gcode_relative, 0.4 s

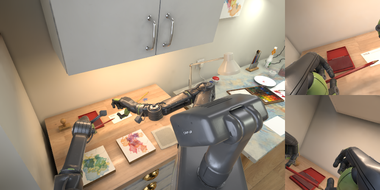R 427 -379 134, 70 0 -71, 66 -37 65, 16, tips 17 25 106, 17 68 107, 6 44 74, -10 40 66, -21 39 60. L 509 -277 80, -14 -36 -92, -80 58 -11, 0, tips 18 -35 107, 19 -52 108, 6 -44 66, -10 -42 59, -21 -41 54. Camera 149 272 774, 16 -78 -60, -97 -23 4

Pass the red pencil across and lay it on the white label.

T1 G91 G1 X1.3 Y2.6 Z0.5 A-0.2 B-0.5 C-0.1 S15.9
T2 G91 G1 X-5.7 Y-3.6 Z10.2 A2.1 B2.1 C3.2 S0.0
T2 M100 (index) -0.5 -1.0 0.2
T2 M100 (middle) 0.1 0.0 1.1
